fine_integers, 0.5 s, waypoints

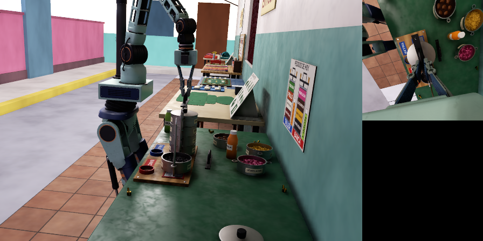R 330 -219 302, 5 3 -100, 100 1 5, 10. Base. Camera 496 -1684 548, -12 96 -25, 99 14 5
32967,-21880,30190,21953,22241,886,1001,0,0,0

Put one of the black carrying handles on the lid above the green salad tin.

32892,-21900,29424,21951,22229,891,0,-2,-13,0
